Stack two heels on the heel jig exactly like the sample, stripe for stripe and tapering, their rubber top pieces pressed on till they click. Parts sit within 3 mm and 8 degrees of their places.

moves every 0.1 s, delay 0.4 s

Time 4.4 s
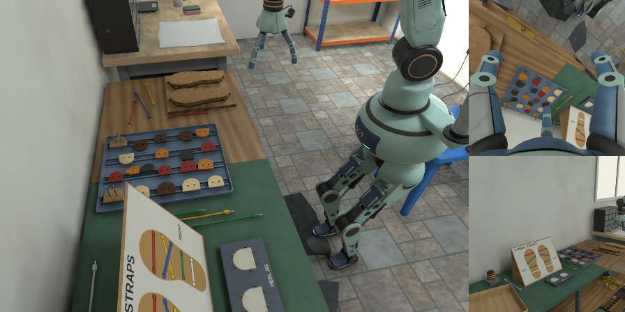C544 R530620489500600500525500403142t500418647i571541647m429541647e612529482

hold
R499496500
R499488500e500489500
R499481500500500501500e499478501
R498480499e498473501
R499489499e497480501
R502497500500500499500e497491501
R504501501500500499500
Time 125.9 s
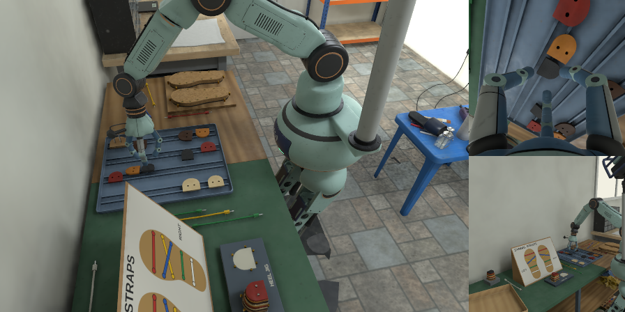C544 R429683437505597477482523595048t500468646i528516646m473516646e487560458

R500518500
R500516500499500501500
R500511500
R501505500500500500500
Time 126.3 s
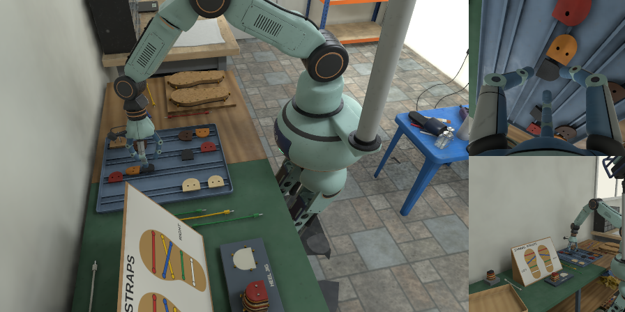C544 R429687437505597477483524596048t500468646i528516646m473516646e486563458

hold
R500501500
Rt500505500i497498501m504498500
hold
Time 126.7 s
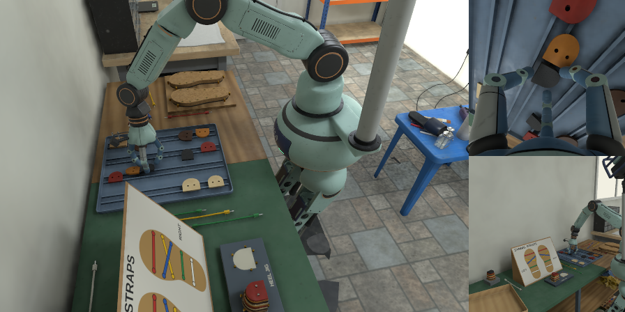C544 R429692437504597476483524595048t500468646i527515646m473516646e484566458

Rt500505500i496498500m504498500
Rt500505500i496498500m504497500
Rt500505500i496498500m504497500
Rt500501500i499500500m500499500
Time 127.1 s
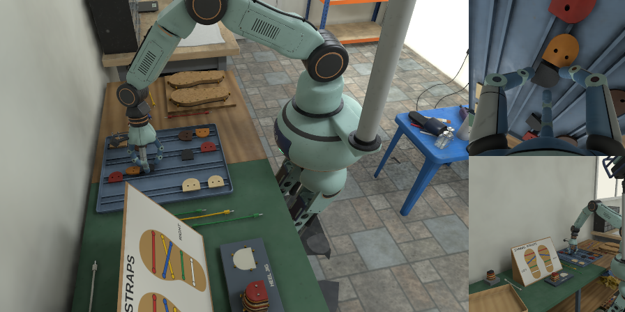C544 R429692437504597476482524596042t500472646i526515646m475515646e484566458

Rt500505498i493495497m507496497
hold
Rt500506498i492495497m508495497
hold
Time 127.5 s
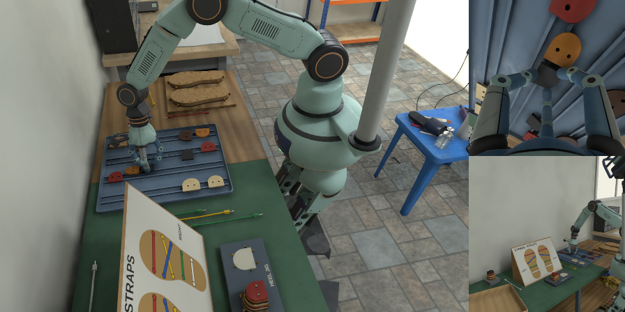C544 R429692437504597476482524595037t500475647i524514647m477513647e484566458

Rt500504499i493497498m507496498
Rt500505498i492496497m508496497
Rt500506498i491495497m509495497
Ri490495496m510494496
R500497499t500507497i488494495m511494495
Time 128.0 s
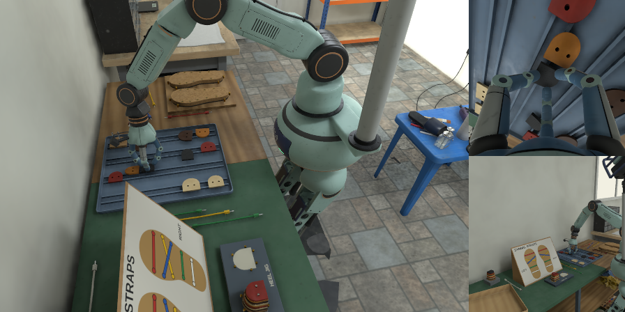C544 R429692437504597477482524595029t500479646i521511646m480511646e484566458

R501491499t500508496i487494494m512493494
R500481500t500509496i487493494m513493494
R500472500t500510496i486492493m514492493
R500461500t500511495i485492492m515492492
R501454499i484491492m516491492
R504451496500499500500t500512495i483491491m517491491
R508452491500496501500t500513494i482490490m518490490
